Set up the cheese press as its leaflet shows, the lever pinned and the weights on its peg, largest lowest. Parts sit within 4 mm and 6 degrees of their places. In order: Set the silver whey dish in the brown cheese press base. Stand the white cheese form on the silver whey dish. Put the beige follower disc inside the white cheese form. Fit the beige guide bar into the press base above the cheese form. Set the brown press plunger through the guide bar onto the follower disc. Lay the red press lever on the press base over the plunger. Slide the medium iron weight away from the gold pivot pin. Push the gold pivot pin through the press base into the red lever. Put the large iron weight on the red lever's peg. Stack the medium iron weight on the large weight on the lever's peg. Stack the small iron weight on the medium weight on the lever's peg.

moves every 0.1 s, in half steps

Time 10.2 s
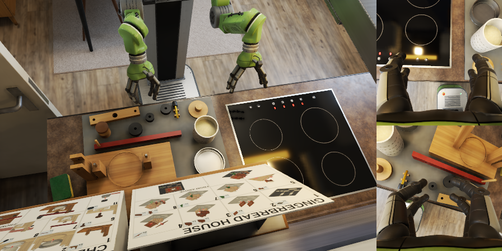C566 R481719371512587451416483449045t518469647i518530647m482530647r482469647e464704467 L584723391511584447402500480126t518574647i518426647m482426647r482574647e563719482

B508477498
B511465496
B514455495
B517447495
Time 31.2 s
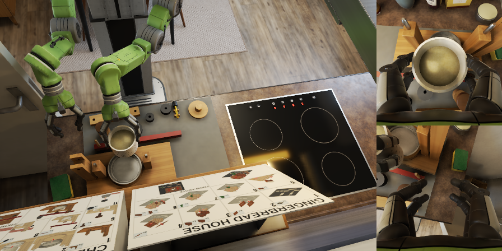C566 R416719338510587451414483453045t518469647i518530647m482530647r482469647e403704435 L461727329515577438403501477091t518555647i518448647m482448647r482554647e484709434

L493504398498506500500
L511510414498506500500
L517516438498506500500
L516524466
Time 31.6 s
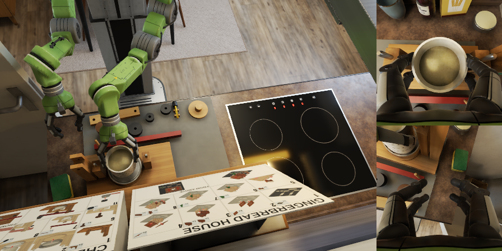C566 R416719338510587451414483453045t518469647i518530647m482530647r482469647e403704435 L462730312513577438402501480091t518555647i518448647m482448647r482554647e481704421

L511524487
L506516499
hold
hold
hold
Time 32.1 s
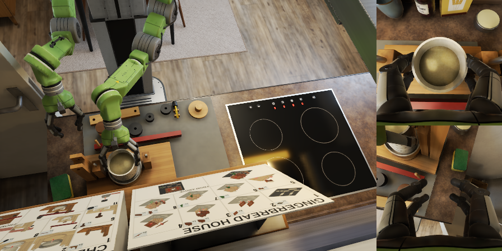C566 R416719338510587451414483453045t518469647i518530647m482530647r482469647e403704435 L462734311513577437402501481091t518555647i518448647m482448647r482554647e482705421

hold
L502496504
L504496504
hold
hold
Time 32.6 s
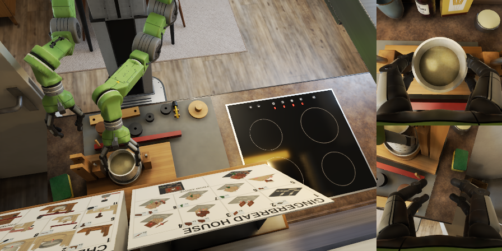C566 R416719338510587451414483453045t518469647i518530647m482530647r482469647e403704435 L463734311513577437402501481091t518555647i518448647m482448647r482554647e482705421

hold
L502496504500500502500
L502494504500500504500
L502496504
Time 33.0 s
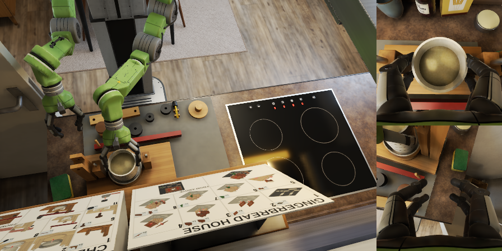C566 R416719338510587451414483453045t518469647i518530647m482530647r482469647e403704435 L463733311512577437402499481091t518555647i518448647m482448647r482554647e482705421

L500502504500500502500
L502508504
L502508502
L500508502
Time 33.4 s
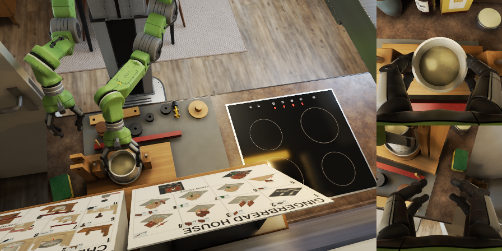C566 R416719338510587451414483453045t518469647i518530647m482530647r482469647e403704435 L463736311511577438402499481091t518555647i518448647m482448647r482554647e482705421

L500506504
L500506504
L500504504
Lt501489500i499519500m499520499r499477499
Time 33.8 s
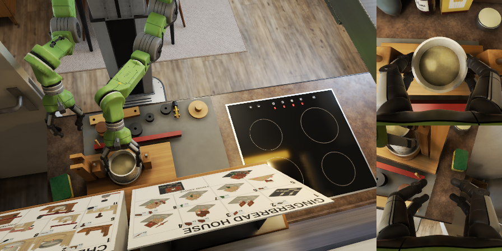C566 R416719338510587451414483453045t518469647i518530647m482530647r482469647e403704435 L463736311511577437402498481091t518555647i518448647m482448647r482554647e482706421

hold
hold
L500496502500500500500
hold
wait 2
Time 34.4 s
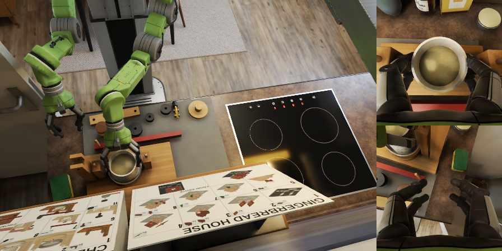C566 R416719338510587451414483453045t518469647i518530647m482530647r482469647e403704435 L463736311511577437402498481090t519554647i518448647m482448647r482553647e483706421

L500496504
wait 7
L500498504t500492501i499516500m499517500r499482500
Lt500497500i500506500m500506500r500493500
Lt500501500i500499500m500499500r500501500
Lt500501500i500499500m500499500r500501500
Lt500502500i500499500m500498500r500502500
Lt500502500i500498500m500498500r500502500
Lt500504500i500496500m500496500r500504500
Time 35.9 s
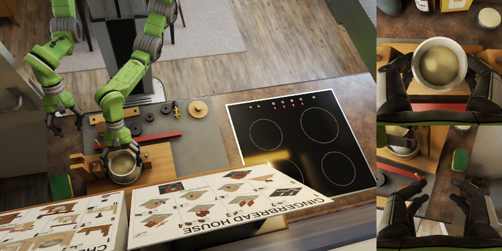C566 R416719338510587451414483453045t518469647i518530647m482530647r482469647e403704435 L463736312511577437402498481096t519557647i518445647m482445647r482556647e482706421

Li500496500r500503500
Lr500501500
hold
Lt499499500m500499500r500501500
L502498500
L502496500502500500500m500499500
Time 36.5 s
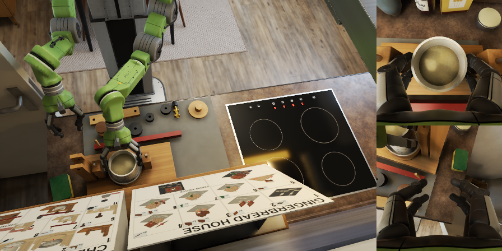C566 R416719338510587451414483453045t518469647i518530647m482530647r482469647e403704435 L463736311511577437402499481102t519560647i518441647m482442647r482559647e482706421

L501484510
L497468525
L491454547
L489448568t500497500i500502500m500501500r500499500
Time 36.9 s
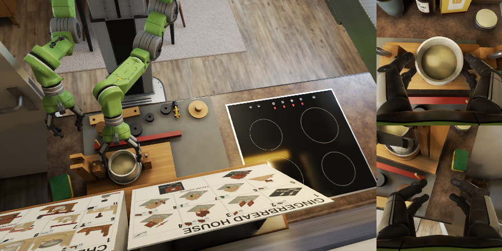C566 R416719338510587451414483453045t518469647i518530647m482530647r482469647e403704435 L462731316511577438402499481102t518559647i518441647m482441647r482559647e482705424

L495450583500498500500t500492500i500507500m500507500r500493500
L506456590502496500500t500488500i500511500m500511500r500489500
L534468585502490500500i500511500m500511500r500489500
L565482573504484500500t500494500i500512500m500511500r500489500
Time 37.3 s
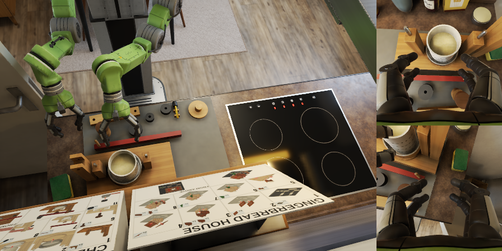C566 R416719338510587451414483453045t518469647i518530647m482530647r482469647e403704435 L464722333513577438402498478081t518548647i518451647m482451647r482550647e485707435

L588494567506480499500t500496500i500512500m500511500r500489500
L600502563506480499500t500496500i500512500m500512500r500489500
L604510563504478500500t500494500i500512500m500512500r500488500
L602514565502478500500t500492500i500505500m500505500r500490500
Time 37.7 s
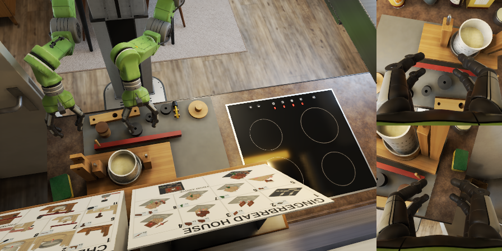C566 R416719338510587451414483452045t518469647i518530647m482530647r482469647e403704435 L483722346520579442406499465062t518543647i518465647m482464647r482537647e492709446

L598516567502476500500t500490500i500505500m500505500r500495500
L598518569502476498500t500499499i500503499m500504499r500497499e525516562
Re500502498 L598520569504478498500t500492498i500517496m500517496r500485496e521516558
L598520569504478498500t500496500i500501500m500502500r500498500
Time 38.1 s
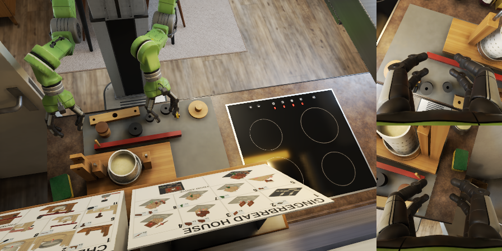C566 R416719338510587451414483453045t518469647i518530647m482530647r482469647e403704434 L503725359529579446413499452048t518536646i518472646m482472646r482529646e498713459

L598518567502476498500i500498501
L596520568502476498500t500498501
L596518568502478500500
L594518566502478500500
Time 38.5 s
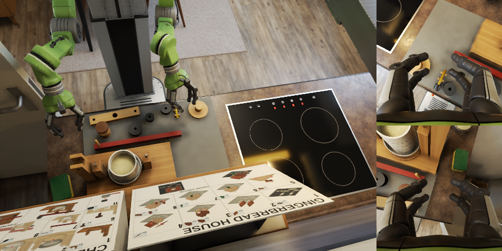C566 R416719338510587451414483453045t518469647i518530647m482530647r482469647e403704434 L523729373536580452421499439044t518531647i518471647m482470647r482529647e499714471

L580528553502482498500r500501500
L561538537502486498500
L538540518502490498500
L521536504
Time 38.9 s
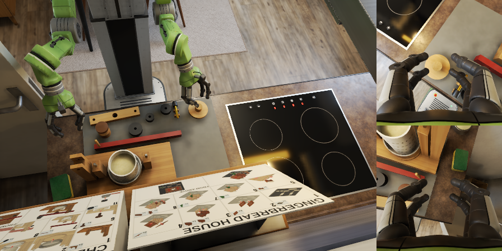C566 R416719338510587451414483453045t518469647i518530647m482530647r482469647e403704434 L536736380541580457428500431044t518530647i518470647m482470647r482530647e497715477

L508522499
hold
hold
L500498502
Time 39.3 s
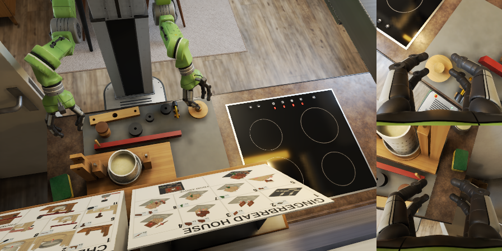C566 R416719338510587451414483453045t518469647i518530647m482530647r482469647e403704434 L538739380542580458428501431044t518530647i518470647m482470647r482530647e496716477

R502498502t500498500i500502500m500502500r500498500
R518498500498504496500t500493500i500508500m500508500r500493500
R538500498497506494500t500487500i500513500m500513500r500487500
R564502495495512491500t500484500i500517500m500517500r500484500
